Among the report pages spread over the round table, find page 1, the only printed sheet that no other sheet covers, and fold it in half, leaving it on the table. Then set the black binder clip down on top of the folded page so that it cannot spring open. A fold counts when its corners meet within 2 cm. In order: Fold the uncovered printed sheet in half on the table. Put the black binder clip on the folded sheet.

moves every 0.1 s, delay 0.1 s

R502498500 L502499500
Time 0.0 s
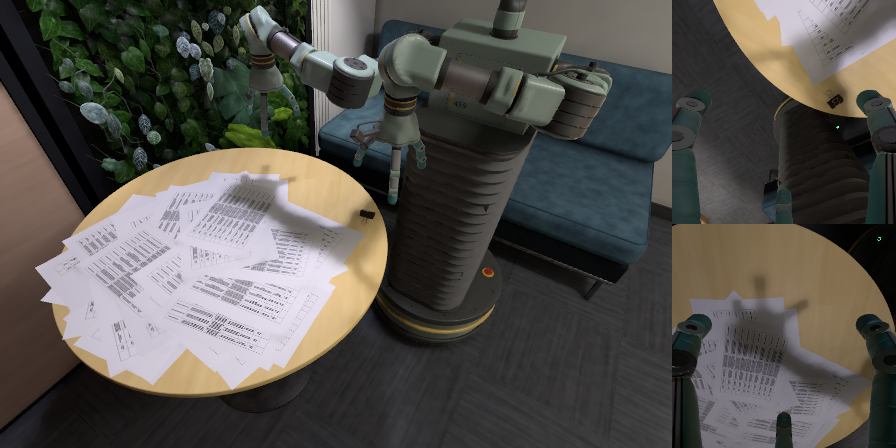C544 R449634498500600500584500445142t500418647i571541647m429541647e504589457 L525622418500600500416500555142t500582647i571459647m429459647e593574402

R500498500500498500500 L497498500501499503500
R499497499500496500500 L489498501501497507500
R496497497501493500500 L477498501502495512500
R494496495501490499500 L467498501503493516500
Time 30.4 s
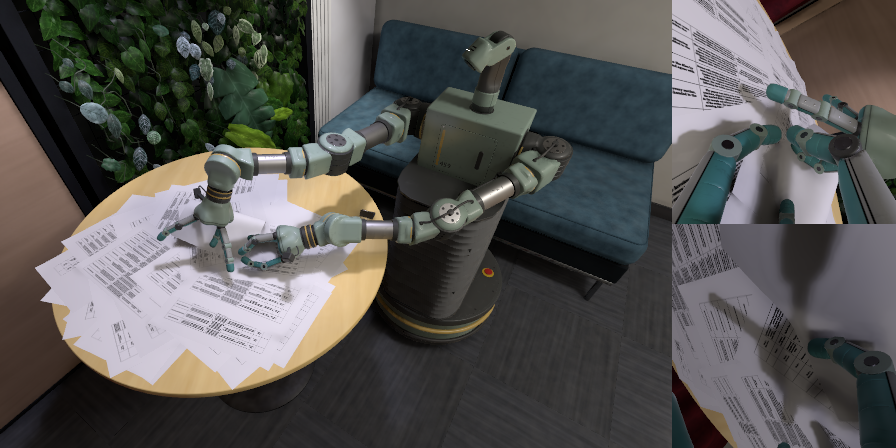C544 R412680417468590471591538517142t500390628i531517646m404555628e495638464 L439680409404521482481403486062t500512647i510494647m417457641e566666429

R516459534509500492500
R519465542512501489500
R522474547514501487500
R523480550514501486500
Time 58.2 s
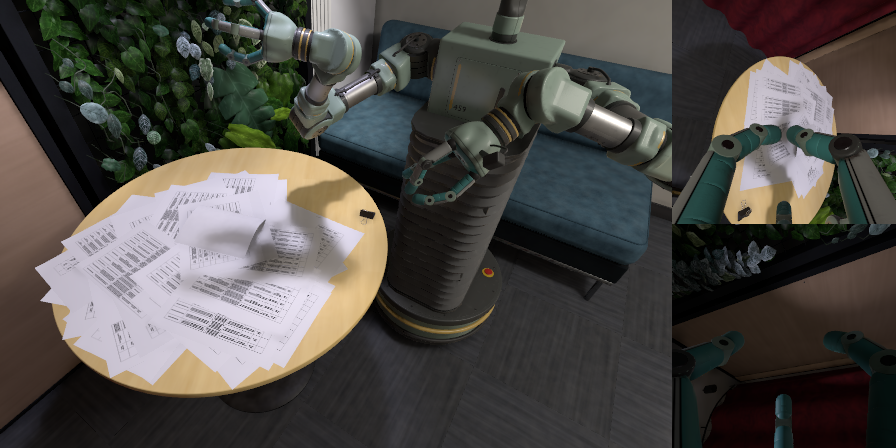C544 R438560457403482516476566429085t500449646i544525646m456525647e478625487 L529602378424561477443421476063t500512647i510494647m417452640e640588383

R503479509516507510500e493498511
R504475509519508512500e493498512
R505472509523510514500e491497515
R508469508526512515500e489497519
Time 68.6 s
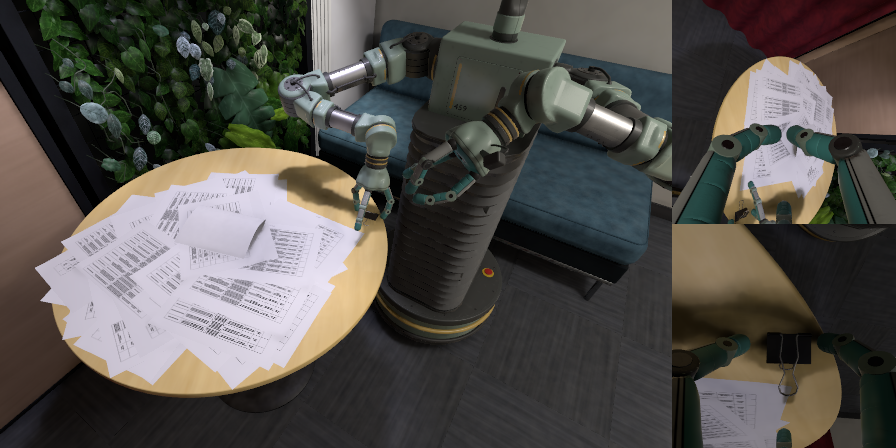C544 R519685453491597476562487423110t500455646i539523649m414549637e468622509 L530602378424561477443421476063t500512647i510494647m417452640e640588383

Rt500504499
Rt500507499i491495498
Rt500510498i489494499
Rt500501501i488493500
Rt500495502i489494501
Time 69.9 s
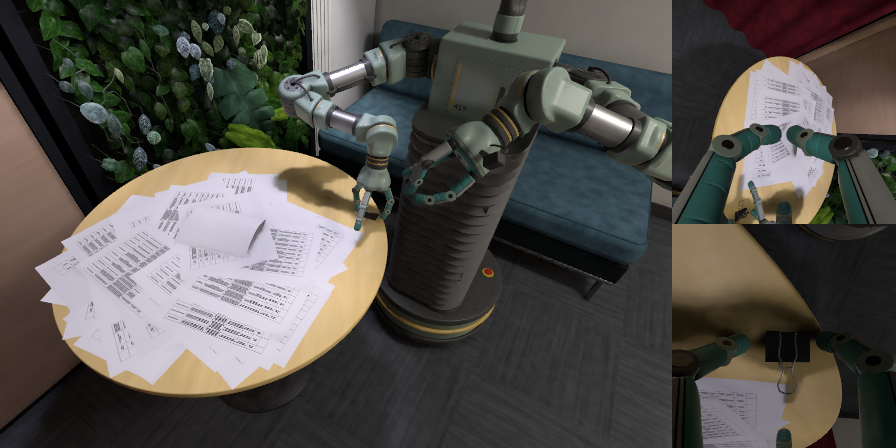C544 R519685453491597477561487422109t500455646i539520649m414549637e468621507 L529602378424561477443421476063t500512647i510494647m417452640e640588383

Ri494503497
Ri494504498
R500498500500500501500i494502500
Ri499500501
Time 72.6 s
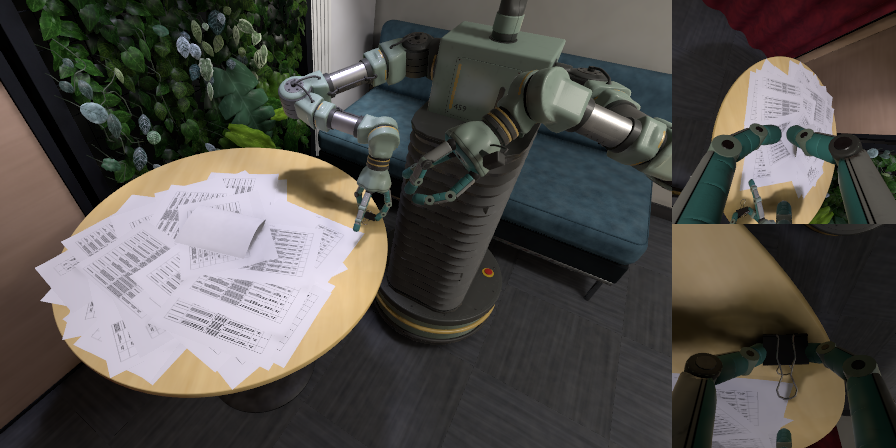C544 R519685452489597476559488420084t500475646i522515648m414549637e468621506 L529602378424561477443421476063t500512647i510494647m417452640e640588383

R481463497500505500500
R469458495500506500500
R456459492500506500500
R448463490500506500500
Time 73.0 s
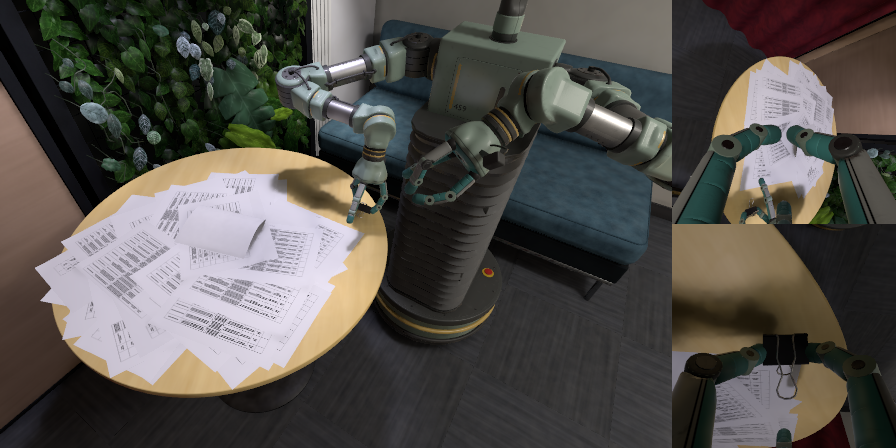C544 R512674451487597477555487417084t500475646i523515648m414549637e465610511 L529602378424561477443421476063t500512647i510494647m417452640e640588383

R443470490500506500500
R441475489500506500500
R439480489500507500500
R438483489500507500500
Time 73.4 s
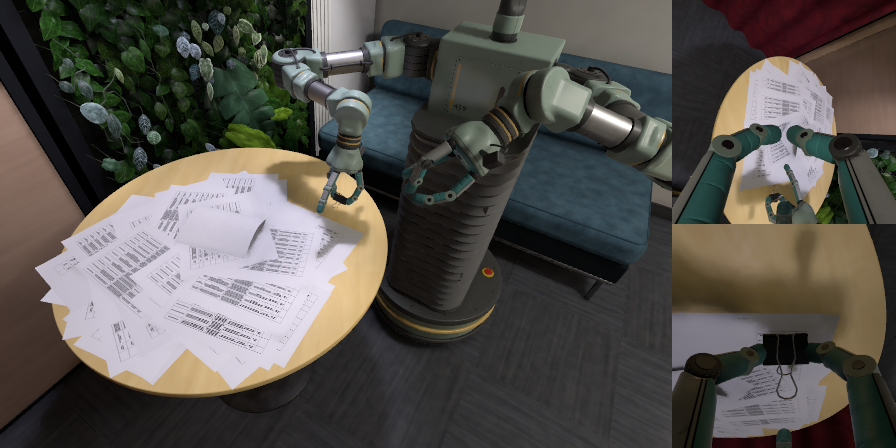C544 R495665447486597478549487414084t500475646i523515648m414549637e463605518 L529602378424561477443421476063t500512647i510494647m417452640e640588383

R437486489500507501500
R437488488499506501500
R436490488499506501500
R436493488499506500500
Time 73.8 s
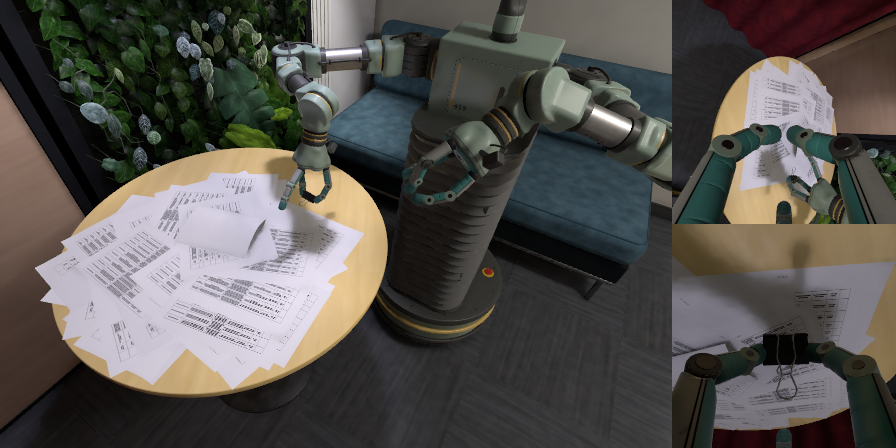C544 R474660443485597479543488410084t500475646i523515648m414549637e463604523 L529602378425561477443421476063t500512647i510494647m417452640e640588383

R436496489500506500500
R437498489500507501500
R437500489500507501500
R437503488500507501500
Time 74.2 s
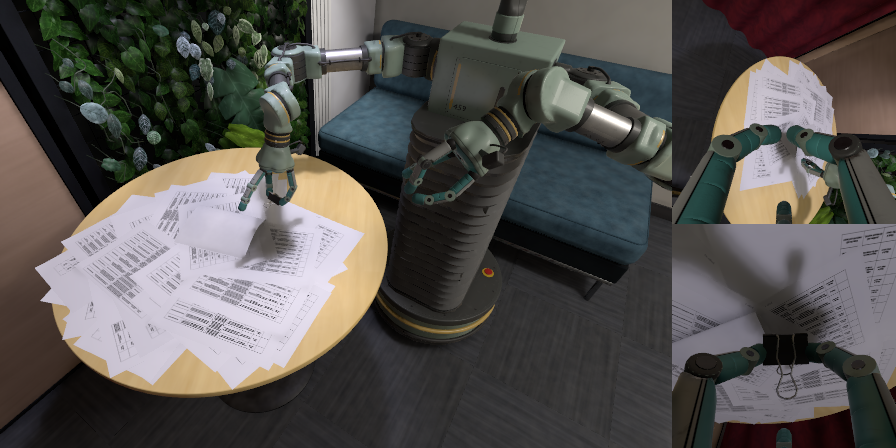C544 R449659439484597481535487407084t500475646i523515648m414549637e463605520 L529602378425561477443421476063t500512647i510494647m417452640e640588383

R438507488500506501500
R439511488499506501500
R443516489499506501500
R450521491500505501500
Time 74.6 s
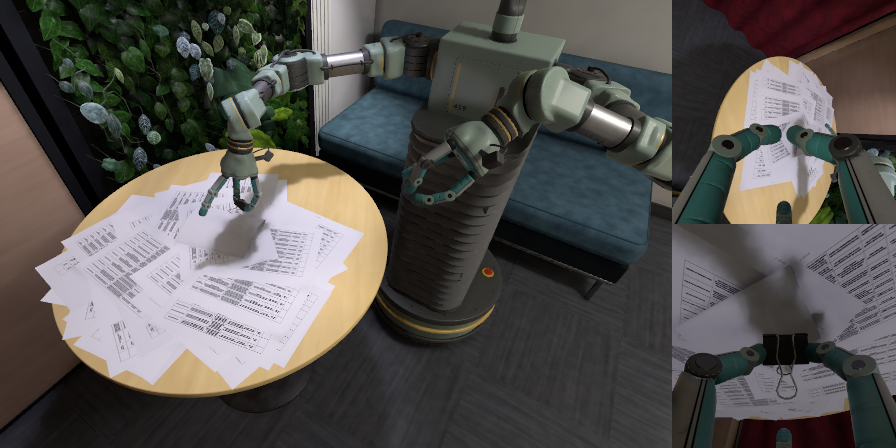C544 R427662435483597482528487405084t500475646i523515648m414549637e466608509 L529602378425561477443421476063t500512647i510494647m417452640e640588383

R464525494
R477528496
R489530498
R497530499
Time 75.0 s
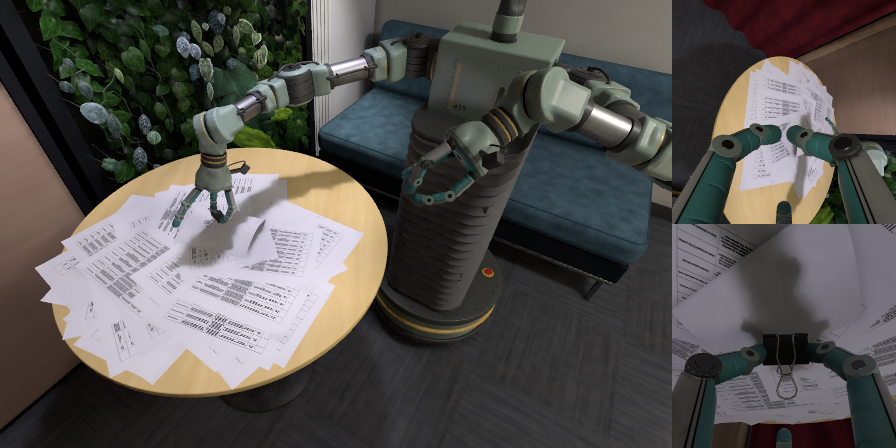C544 R415669433482597483525487404084t500475646i523515648m414549637e469610499 L529602378425561477443421476063t500512647i510494647m417452640e640588383

R501528500
R502524501
R502519501
R502513501
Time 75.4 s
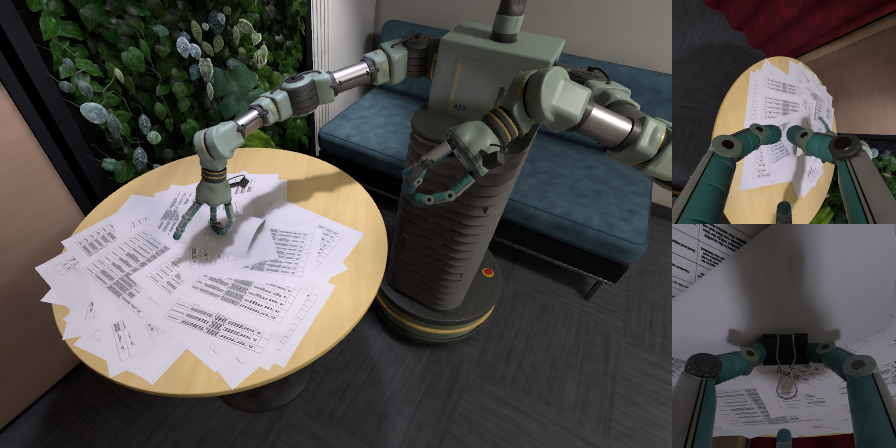C544 R413680432482597483525488404084t500475646i523515648m414549637e471616496 L529602379425561477443421476063t500512647i510494647m417452640e640588383

R503508501
R503504501
hold
hold
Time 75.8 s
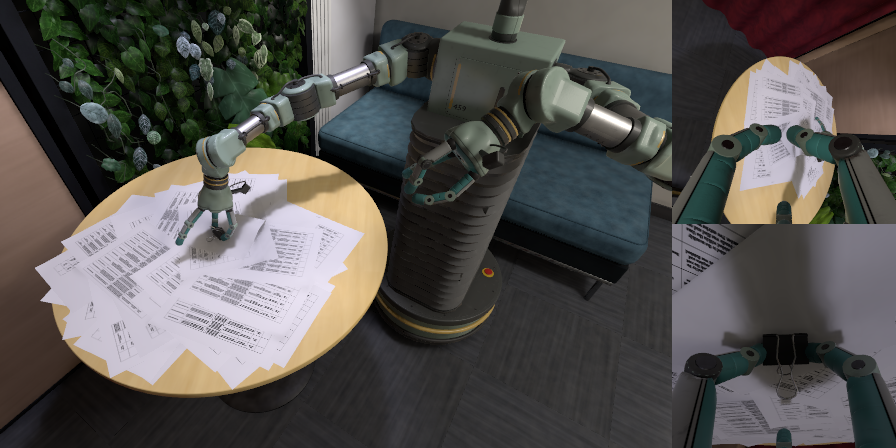C544 R413684432481597483525487404084t500475646i523515648m414549637e472618495 L529602378425561477443421476063t500512647i510494647m417452640e640588383

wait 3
R503498502
R504497502
hold
hold
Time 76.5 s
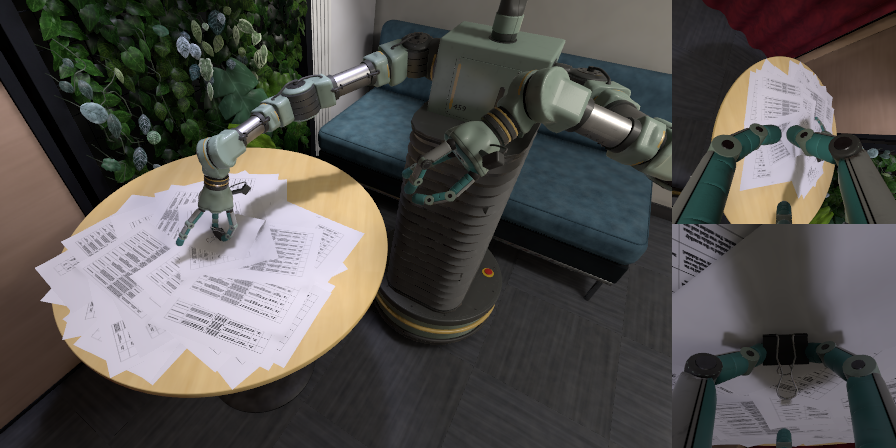C544 R414684432481597483525487404084t500475646i523515648m414549637e472618496 L529602378425561477443421476063t500512647i510494647m417452640e640588383

hold
Rt500491500i508505500
Rt500482500i512507500
hold
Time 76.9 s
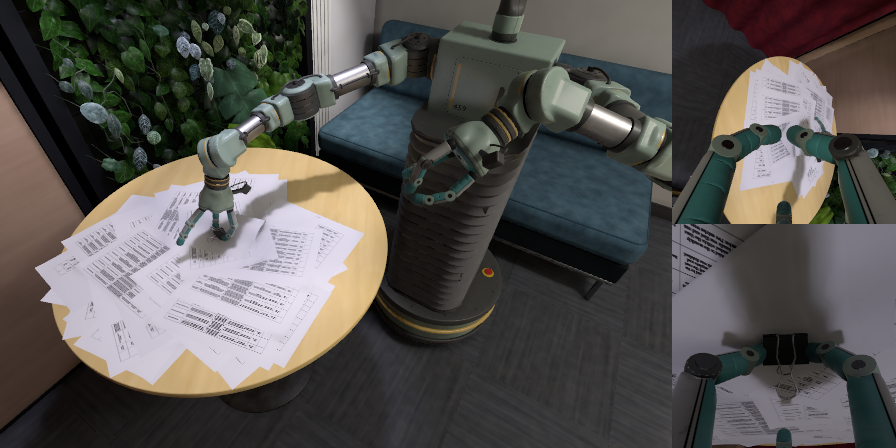C544 R414684432481597483525488404085t500475646i524515648m414549637e472618496 L529602378425561477443421476063t500512647i510494647m417452640e640588383

Rt500481499i512508500
Rt500491500i509504499
Rt500497500i505502499
Rt500502501i502500499
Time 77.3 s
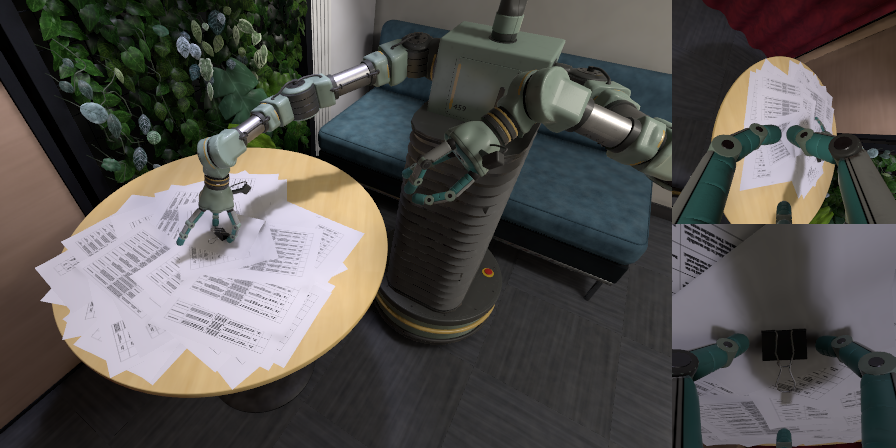C544 R414684432481597483525487404112t500452646i538523648m414549637e472618496 L529602378425561477443421476063t500512647i510494647m417452640e640588383

hold
Ri500499500
Rt500501500
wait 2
R503487502
R504475502
R507459505
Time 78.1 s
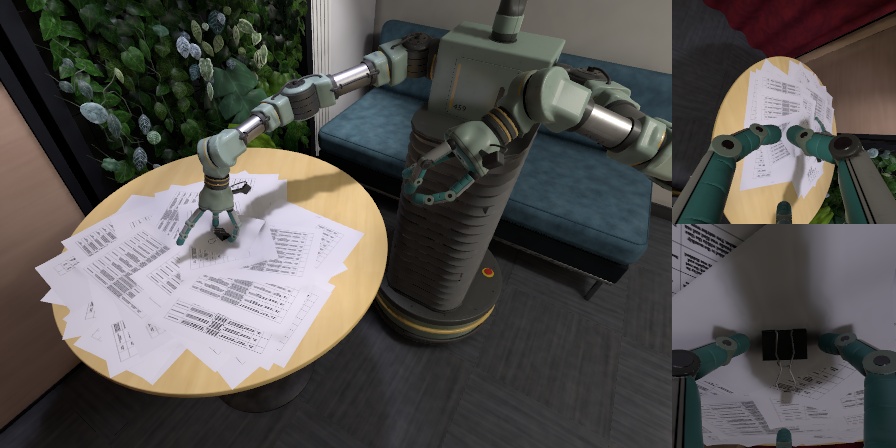C544 R414682432481597483525488404110t500455647i539522647m414549637e471617497 L529602378425561477443421476063t500512647i510494647m417452640e640588383

R512450508
R518445513e486473528
R524446517
R530451522
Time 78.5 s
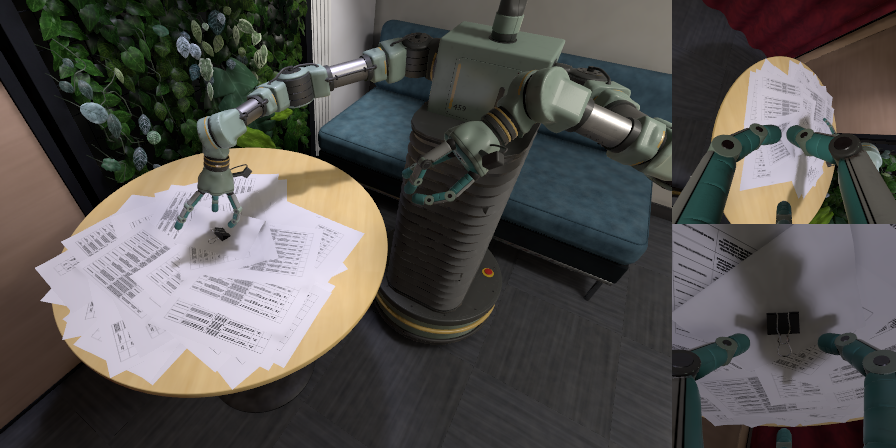C544 R418666435481597482525487404110t500455647i539522647m414549637e466608508 L529602378424561477443421476063t500512647i510494647m417452640e640588383

R535456525
R538463527
R539469528
R536477526
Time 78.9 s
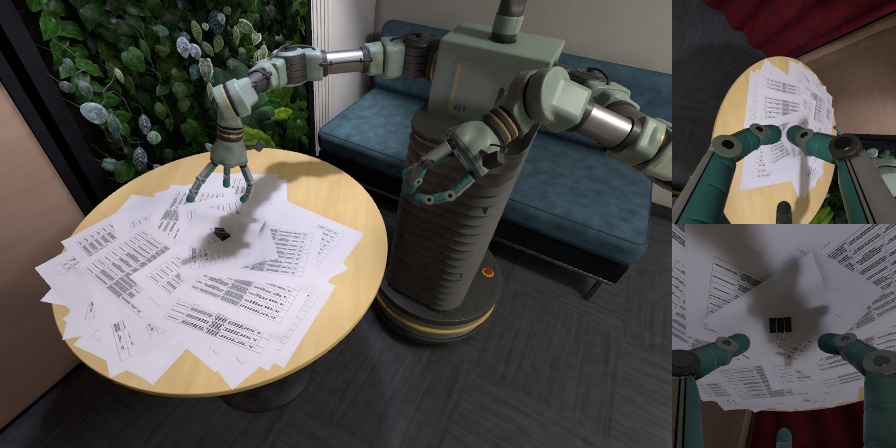C544 R427654442481596482525487404110t500455647i539522647m414549637e463603519 L529602379424561477443421476063t500512647i510494647m417452640e640588383

R532483523
R526488518
R520492513
R512494508
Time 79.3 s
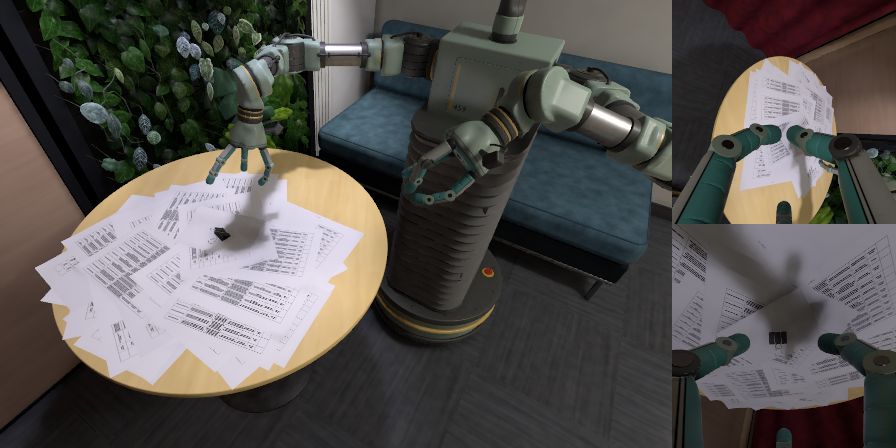C544 R439647450481596482525487404110t500455647i539522647m414549637e462600530 L529602379425561477443421476063t500512647i510494647m417452640e640588383

hold
hold
hold
hold
hold
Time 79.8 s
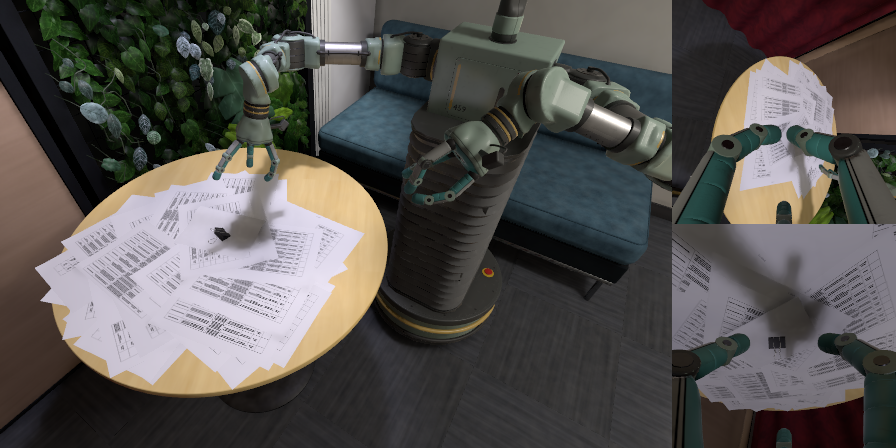C544 R440646452481597483525487404110t500455647i539522647m414549637e462599531 L529602378425561477443421476063t500512647i510494647m417452640e640588383

hold
R501499499
hold
hold
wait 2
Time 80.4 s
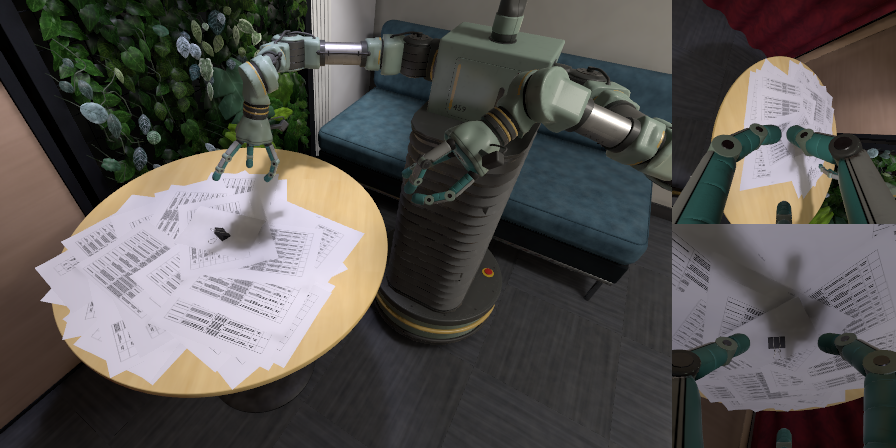C544 R440647451481597483525487404110t500455647i539522647m414549637e462599531 L529602379425561477443421476063t500512647i510494647m417452640e640588383

hold
hold
hold
hold
